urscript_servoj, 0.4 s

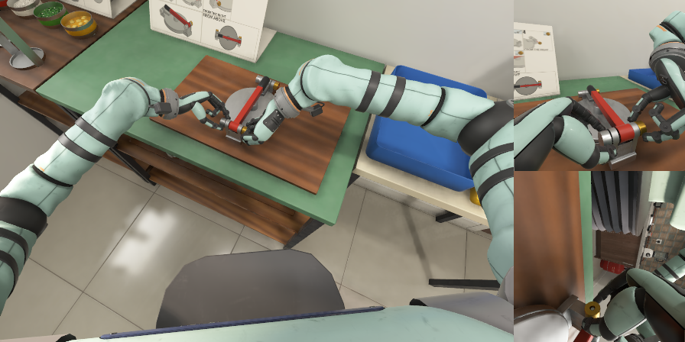R joints 66 50 -62 102 125 -58 -104, 470 -14 67, 46 57 -68, -85 51 -15, 12, tips 12 21 104, 14 54 104, 5 37 59. L joints 44 40 -34 96 103 -60 34, 504 42 67, -35 -65 -68, -85 52 -6, 12, tips 13 -22 104, 13 -56 106, 5 -37 58. Torso joints 204. Base. Head -5 54. Camera 152 -6 503, 43 -5 -90, -8 -100 2
servoj([1.1584, 0.8690, -1.0871, 1.7887, 2.1766, -1.0119, -1.8167]) # right
rq_move(217) # right
set_thumb([0.012, 0.021, 0.104]) # right
set_index([0.014, 0.054, 0.104]) # right
set_middle([0.005, 0.037, 0.059]) # right
servoj([0.7745, 0.6997, -0.5876, 1.6833, 1.7985, -1.0418, 0.5934]) # left
rq_move(218) # left
set_thumb([0.013, -0.022, 0.104]) # left
set_index([0.013, -0.056, 0.106]) # left
set_middle([0.005, -0.037, 0.058]) # left
set_torso([0.204])
set_base([0.000, 0.000, 0.0000])
set_head([-0.0854, 0.9460])

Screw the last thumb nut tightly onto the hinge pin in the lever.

servoj([1.2932, 0.8076, -1.3279, 2.1523, 1.0980, -1.2659, -1.1173]) # right
rq_move(213) # right
set_thumb([0.012, 0.020, 0.104]) # right
set_index([0.013, 0.055, 0.104]) # right
set_middle([0.005, 0.037, 0.060]) # right
servoj([1.2238, 0.6451, -0.9424, 1.2510, 2.2638, -1.6188, 1.1682]) # left
rq_move(221) # left
set_index([0.013, -0.055, 0.105]) # left
set_middle([0.005, -0.037, 0.059]) # left
set_base([0.000, 0.000, -0.0001])
set_head([-0.0862, 0.9433])
